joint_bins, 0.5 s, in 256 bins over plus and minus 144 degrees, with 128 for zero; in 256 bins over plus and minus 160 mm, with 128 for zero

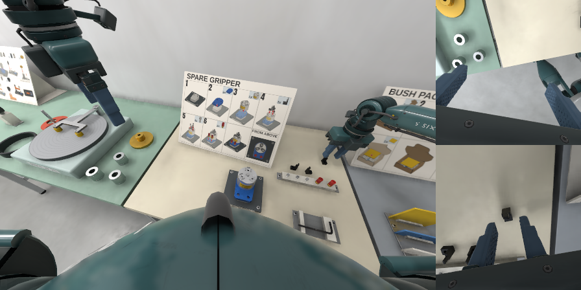R joints 90 70 -104 89 -90 75 -153, 456 -438 906, 1 0 -100, -14 -99 0, 32. L joints 123 56 -93 113 -64 106 19, 370 239 1174, 0 2 -100, -65 -76 -1, 110. Torso joints 420. Base. Head 0 48. Camera 108 0 1347, 67 0 -74, 0 -100 0

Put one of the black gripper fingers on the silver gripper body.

124 126 127 126 127 124 128 74 128 128 128 128 128 128 128 255 128 128 128 128 128 128
